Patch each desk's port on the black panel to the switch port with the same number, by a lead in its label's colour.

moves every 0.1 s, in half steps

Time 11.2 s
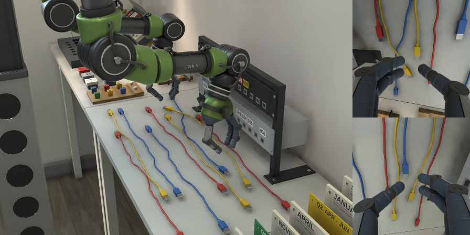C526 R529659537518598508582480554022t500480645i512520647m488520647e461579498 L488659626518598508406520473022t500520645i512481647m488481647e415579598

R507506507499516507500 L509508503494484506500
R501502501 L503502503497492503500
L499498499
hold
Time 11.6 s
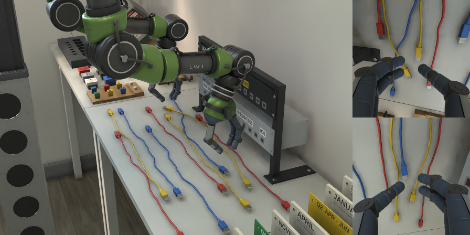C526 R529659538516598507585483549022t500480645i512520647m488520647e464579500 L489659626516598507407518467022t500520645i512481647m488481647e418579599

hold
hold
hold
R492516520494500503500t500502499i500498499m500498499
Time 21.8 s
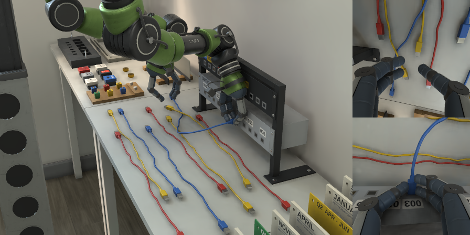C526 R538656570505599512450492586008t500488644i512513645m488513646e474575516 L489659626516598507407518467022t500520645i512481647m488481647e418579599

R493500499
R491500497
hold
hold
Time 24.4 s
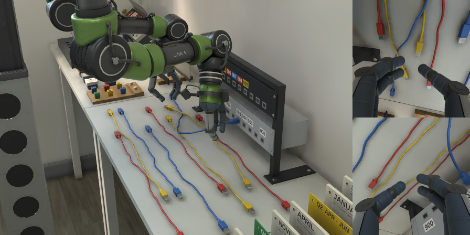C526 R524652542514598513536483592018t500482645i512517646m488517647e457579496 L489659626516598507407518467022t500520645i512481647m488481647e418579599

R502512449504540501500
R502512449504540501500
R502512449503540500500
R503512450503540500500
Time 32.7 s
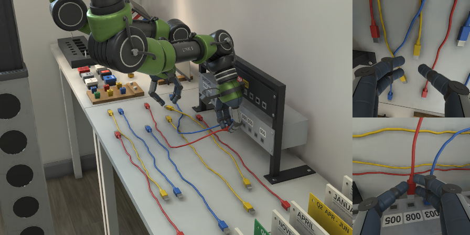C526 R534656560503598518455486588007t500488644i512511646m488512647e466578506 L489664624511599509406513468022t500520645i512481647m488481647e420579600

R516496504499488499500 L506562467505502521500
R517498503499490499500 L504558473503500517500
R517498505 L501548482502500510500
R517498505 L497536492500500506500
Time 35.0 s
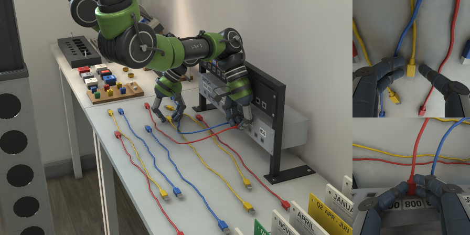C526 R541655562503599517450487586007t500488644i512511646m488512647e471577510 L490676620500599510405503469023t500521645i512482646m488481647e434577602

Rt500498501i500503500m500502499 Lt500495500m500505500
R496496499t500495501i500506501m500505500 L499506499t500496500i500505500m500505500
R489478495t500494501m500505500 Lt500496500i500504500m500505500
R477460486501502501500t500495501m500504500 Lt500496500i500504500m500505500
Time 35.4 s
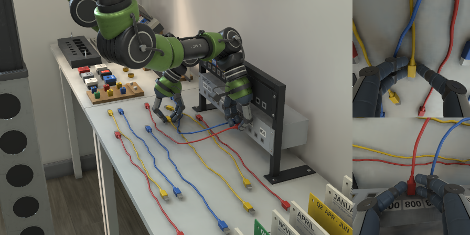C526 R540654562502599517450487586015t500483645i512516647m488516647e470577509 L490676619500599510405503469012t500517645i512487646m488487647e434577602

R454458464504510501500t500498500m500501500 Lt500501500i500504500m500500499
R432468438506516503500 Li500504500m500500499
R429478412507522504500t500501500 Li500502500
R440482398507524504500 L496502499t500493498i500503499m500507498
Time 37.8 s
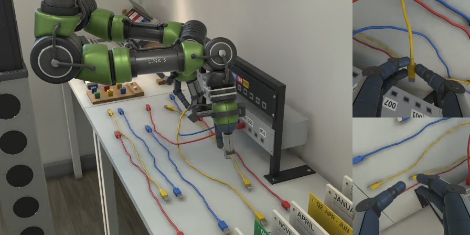C526 R526643505507595530490471595018t500482646i512517647m488517647e436577492 L508654593517599498433513573007t500513644i512490646m488489647e427579596

L533502460497544500500
L532504461499544499500
L536502465497544497500
L540504470497542497500
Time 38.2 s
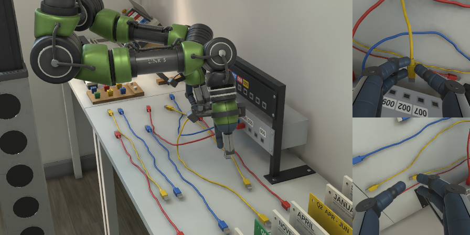C526 R526643505507595530490471595018t500482646i512517647m488517647e436577492 L515655586516598492455514588007t500513644i512490646m488489647e432578594

L551506482497532497500
L557506496499520499500
L541504503499510499500
hold
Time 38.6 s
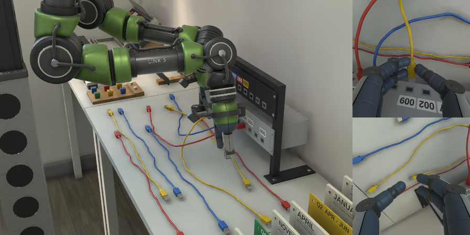C526 R526643505507595530490471595018t500482646i512517647m488517647e436577492 L524656584515598489469516594007t500513644i512490646m488489647e440576593

hold
hold
hold
hold
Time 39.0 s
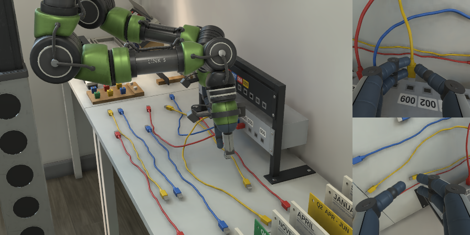C526 R526643505507595530490471595018t500482646i512517647m488517647e435577492 L524656584515598488470516594007t500513644i512490646m488489647e440576593

hold
hold
L497498500
hold
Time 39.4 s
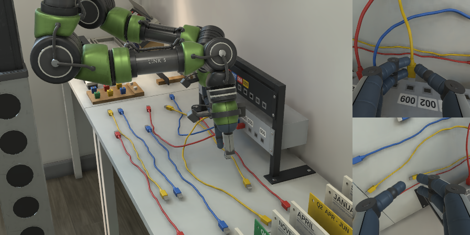C526 R526643505507595530490471595018t500482646i512517647m488517647e436577492 L524656584515598488470516594007t500513644i512490646m488489647e440576593

hold
hold
hold
L504498501501506501500
L510498504501510501500
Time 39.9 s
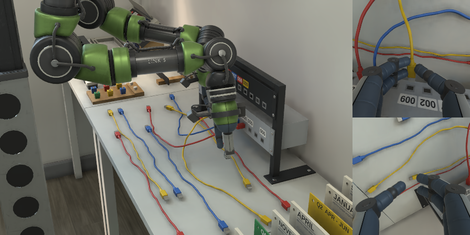C526 R526643505507595530490471595018t500482646i512517647m488517647e436577492 L524656584515598488471516594007t500513644i512490646m488489647e440576593

L519496507501510501500
L520498508
L523496508501504499500
L519498507
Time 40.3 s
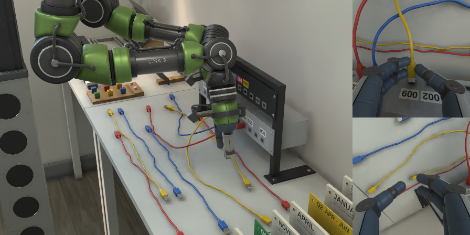C526 R526643505507595530490471595018t500482646i512517647m488517647e436577492 L528656585514598488475515596007t500513644i512490646m488489647e443575592

L517498508
L520498508
L526498511
L526498511
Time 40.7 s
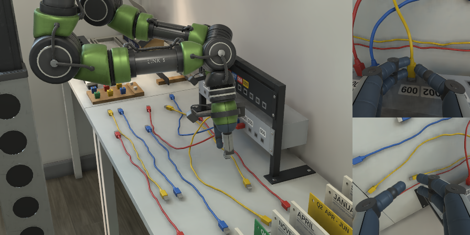C526 R526643505507595530490471595018t500482646i512517647m488517647e436577492 L530656586513598489476514596007t500513644i512490646m488489647e446574592

L526496511
hold
hold
hold
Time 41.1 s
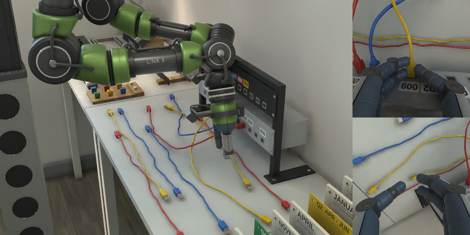C526 R526643505507595530490471595018t500482646i512517647m488517647e436577492 L532656587513599489476514596007t500513644i512489646m488488647e448573592

L509500503
L504500501
L497500500
L493500499
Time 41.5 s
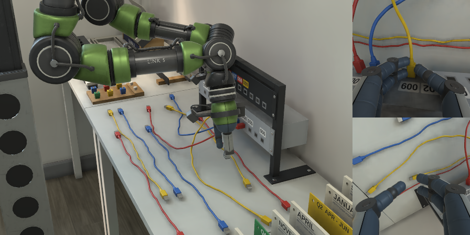C526 R526643505507595530490471595018t500482646i512517647m488517647e436577492 L531656587514598489476514596007t500513644i512490646m488488647e447574592

L493500499
hold
hold
R496498499
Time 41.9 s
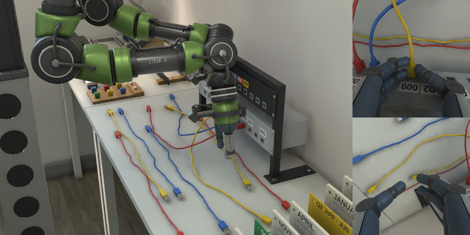C526 R527643505507595530490471595018t500482646i512517647m488517647e436577492 L531656587514598489476514596007t500513644i512490646m488488647e446574592

hold
Lt500485493
Lt500489495i500509496m500511495
L497500500t500498499i500500499m500502498
Lt500504501i500494500m500496499
L496496499t500505502i500493501m500495500
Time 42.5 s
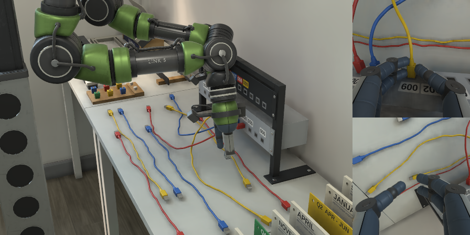C526 R526643505507595530490471595018t500482646i512517647m488517647e435577492 L531656587514598489476514596010t500514644i512488646m488487646e446574592

L489478497t500505502i500493501m500495500
L477458495500496500500t500503501i500497501
L460458498499482501500t500501500i500499500m500499500
L448470500499470501500
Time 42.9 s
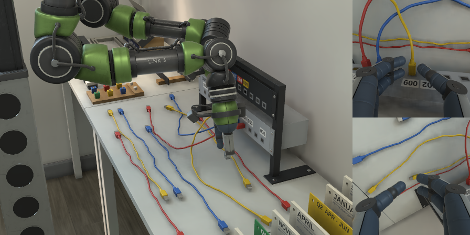C526 R526643505507595530490471595018t500482646i512517647m488517647e435577492 L528650586515598489472515595019t500519646i512482647m488482646e442575593

L439484503499460501500t500499500
L436490503499458501500
L439494505497456500500
L442498511497456500500
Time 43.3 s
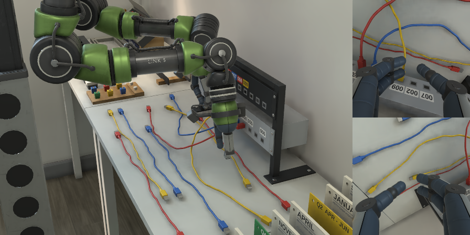C526 R526643505507595530490471595018t500482646i512517647m488517647e435577492 L517648587517598492449515585018t500518646i512483647m488483646e433578594

L449500521496456499500
L458502529497458497500
L467506540496460496500
L471508547497460497500
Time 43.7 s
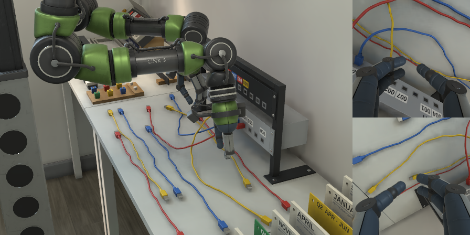C526 R526643505507595530490471595018t500482646i512517647m488517647e436577492 L509649591520598495429518568018t500518646i512483647m488483646e427579596

L477510550497460497500
L478510551497460497500
L481510551497460497500
L481508551497460497500
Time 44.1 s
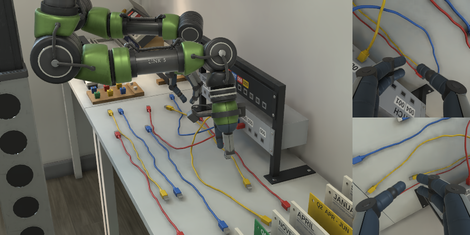C526 R526643505507595530490471595018t500482646i512517647m488517647e436577492 L506650601523597498414521547018t500518646i512483647m488483646e423579598

L478510551497460500500
L478510551497460500500
L480510550497460500500
L480510550499460499500
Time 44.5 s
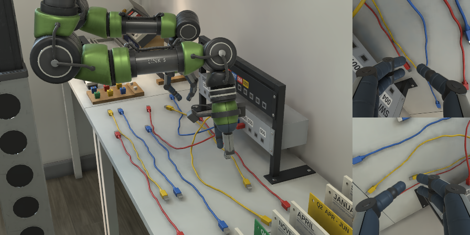C526 R526643505507595530490471595018t500482646i512517647m488517647e436577492 L502652610523597502405522524018t500518646i512483647m488483646e421579599

L481510548499460499500
L480508550499458499500
L481508548497458500500
L480510550497460500500
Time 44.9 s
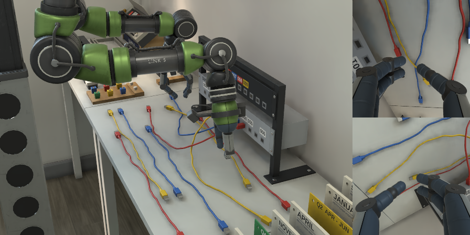C526 R526643505507595530490471595018t500482646i512517647m488517647e436577492 L499654619522597506403523499018t500518646i512483647m488483646e421579599

L481510551497460500500
L481510551497460500500
L483508550497460500500
L481508548497460500500
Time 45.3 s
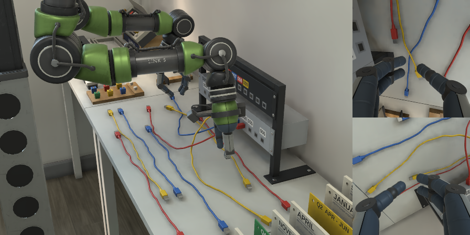C526 R526643505507595530490471595018t500482646i512517647m488517647e436577492 L496656628520597510406522474018t500518646i512483647m488483646e422579600

L481508548497460500500
L480510550499460501500
L481510551497460503500
L483510550497460503500
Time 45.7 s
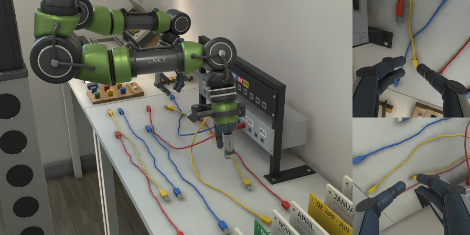C526 R526643505507595530490471595018t500482646i512517647m488517647e436577492 L492658638517598513415521451018t500518646i512483647m488483646e423579602

L485506544497466503500
L485506536497472503500
L490502521497482503500
hold
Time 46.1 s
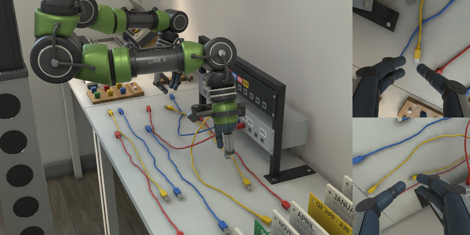C526 R526643505507595530490471595018t500482646i512517647m488517647e436577492 L490660644512598513426518435018t500518646i512483647m488483646e426579604

L499498501
hold
hold
L499518499499500507500t500502500i500498500m500498500
L499540499497500514500
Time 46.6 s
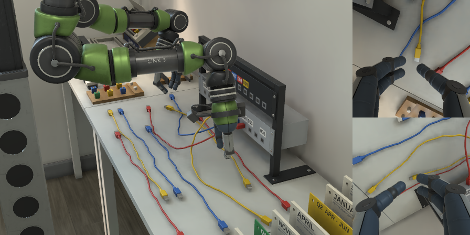C526 R526643505507595530490471595018t500482646i512517647m488517647e436577492 L490660645512598513426517435018t500518646i512483647m488483646e427578605

L499558499496498521500
L499562499496498521500
L497554497497498517500
L497544497497498511500
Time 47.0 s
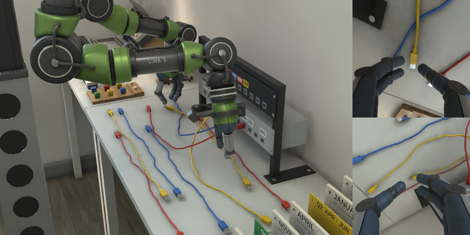C526 R527643505507595530490471595018t500482646i512517647m488517647e436577492 L490671645498599511426506434022t500520646i512481647m488481646e437576611

L497532497
L497524497
L497514497
hold
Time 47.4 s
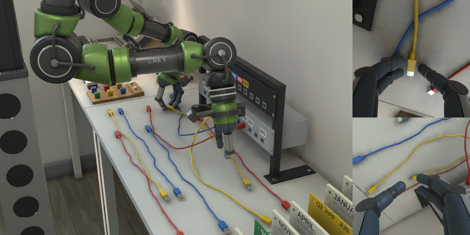C526 R526643505507595530490471595018t500482646i512517647m488517647e435577492 L489676644496599510426503433022t500520646i512481647m488481646e442574613

L505504491
L511506486
Lt500501500
L504504493
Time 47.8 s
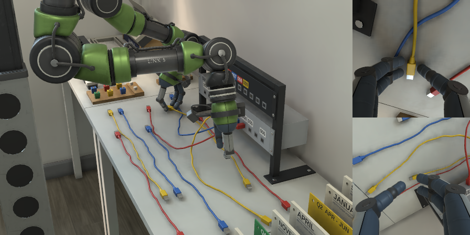C526 R526643505507595530490471595018t500482646i512517647m488517647e436577492 L491676643495599510426503433021t500518645i512481646m488481646e443574613

hold
L500504497t500503501
hold
Lt500498501i500503501m500504500
L500504497t500497500i500504500m500505500
L501504496
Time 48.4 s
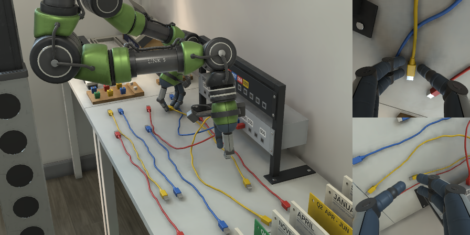C526 R526643505507595530490471595018t500482646i512517647m488517647e436577492 L491676643496599510426503433019t500519645i512482647m488482646e443574613

Lt500496500i500505500m500505500
Li500504500m500505500
Lt500497501i500504501m500505500
Lt500502500i500504500m500500499
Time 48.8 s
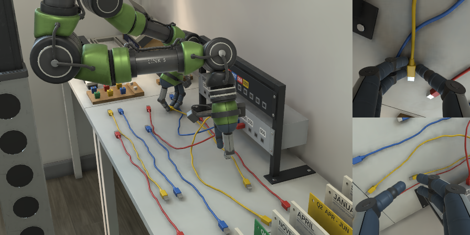C526 R526643505507595530490471595018t500482646i512517647m488517647e436577492 L492676642496599510426503433012t500515645i512487646m488487647e443574613

Lt500502500i500505500m500499499
Li500506500
Lt500497499i500502499m500503499
L493502496t500488496i500506497m500509497
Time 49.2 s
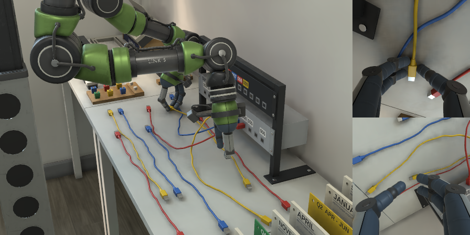C526 R526643505507595530490471595018t500482646i512517647m488517647e436577492 L492676642496599510426504433012t500517645i512490647m488487646e443574613

L487484493500502500500t500482492i500511495m500514495
L486462489501506499500t500482492i500513495m500514495
L488450480503518497500i500513494
L491452469504530493500
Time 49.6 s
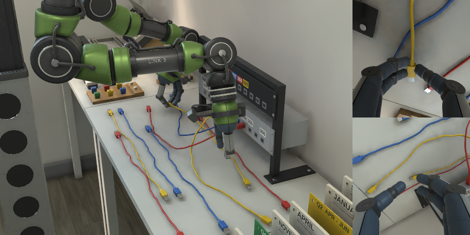C526 R526643505507595530490471595018t500482646i512517647m488517647e435577492 L490671641497599510423505436008t500513644i512490646m488488646e437576610

L495460462505538491500m500514494
L499468460505542491500
L502472460505542491500
L502474463504542493500
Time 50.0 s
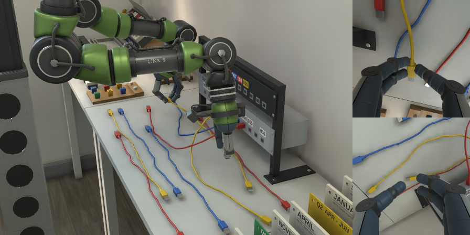C526 R526643505507595530490471595018t500482646i512517647m488517647e436577492 L490665634506599513410511457007t500513644i512490646m488488646e428578603

L501472462504542493500
L499472463504544493500
L499472460503544494500
L501472462501544496500
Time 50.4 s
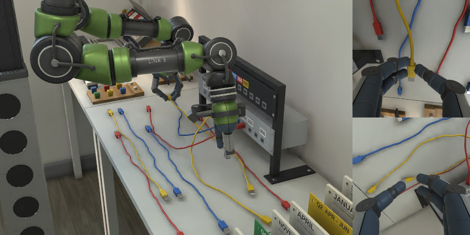C526 R526643505507595530490471595018t500482646i512517647m488517647e436577492 L491660627513598513403516483007t500513644i512490646m488488646e421579600

L504474462503542497500
L504478462503544497500
L506480462503544497500
L508482460501544499500
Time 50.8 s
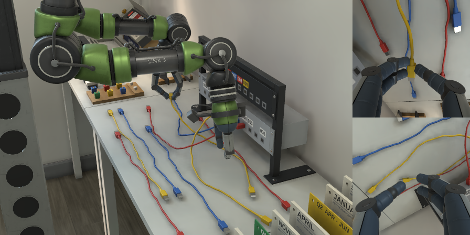C526 R526643505507595530490471595018t500482646i512517647m488517647e436577492 L492656621518598511402517507007t500513644i512490646m488488646e416579598

L511486460500542500500
L515490459501542501500
L518494459501544501500
L522498457500544503500
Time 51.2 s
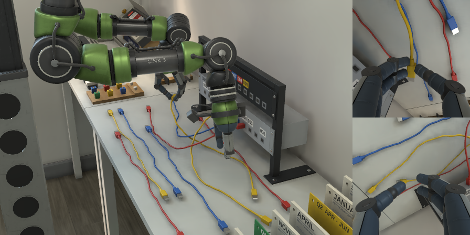C526 R526643505507595530490471595018t500482646i512517647m488517647e436577492 L495654613520598506408516537007t500513644i512490646m488488646e415579598

L522500457500544506500
L523502456500542506500
L523502456500542506500
L523502456499542504500
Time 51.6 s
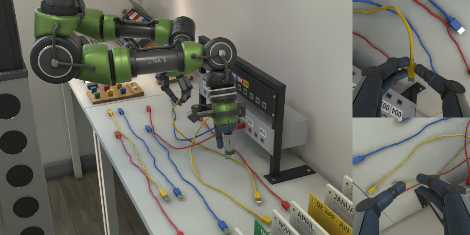C526 R526643505507595530490471595018t500482646i512517647m488517647e436577492 L499654606518598502419514557007t500513644i512490646m488488646e419579598

L523502456499544501500
L522502457499544499500
L522502457497544497500
L522502457497544497500
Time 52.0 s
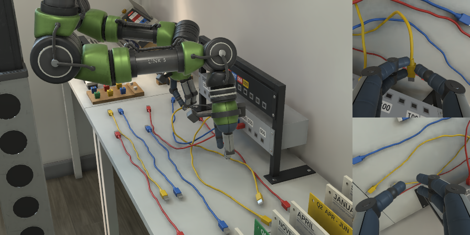C526 R526643505507595530490471595018t500482646i512517647m488517647e436577492 L504655597517599496440514579007t500513644i512490646m488488646e422579597

L523502459499542499500
L528502463499542499500
L545502477499536499500
L561504492499528499500
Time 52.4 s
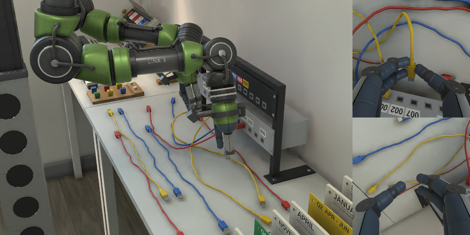C526 R526643505507595530490471595018t500482646i512517647m488517647e436577492 L509655590515598491463515592007t500513644i512490646m488488646e425579596

L568504507499518499500
L563504516
L540500513
hold
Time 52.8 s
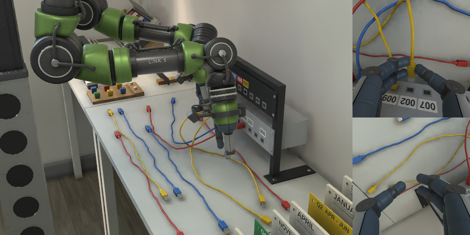C526 R527643505507595530490471595018t500482646i512517647m488517647e436577492 L520656592515598489470515594007t500513644i512490646m488488646e435577595

hold
L497498500
hold
L500500500
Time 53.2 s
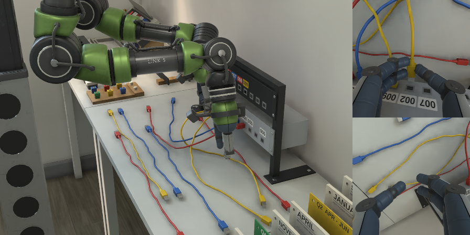C526 R526643505507595530490471595018t500482646i512517647m488517647e435577492 L521656592515598489470515594007t500513644i512490646m488488646e435577595

L509498503503502497500
L516496504504504496500
L520494505503504494500
L519496507
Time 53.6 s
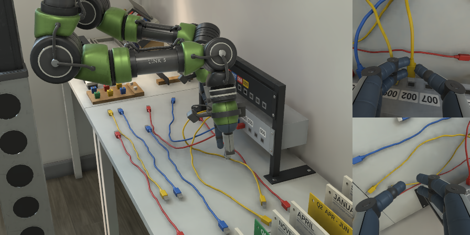C526 R527643505507595530490471595018t500482646i512517647m488517647e436577492 L524656593517598490472514595007t500513644i512490646m488488646e437577595

L517498508
L517500508
L519498507
L520498508
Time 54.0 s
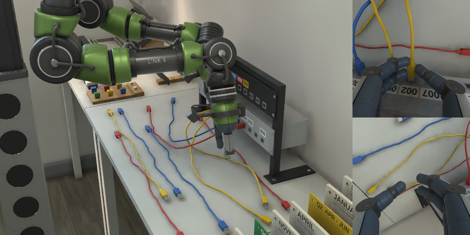C526 R526643505507595530490471595018t500482646i512517647m488517647e436577492 L527656594517598490473515595007t500513644i512490646m488488646e439576595

L524498509501500499500
L526498511
L524498509
hold
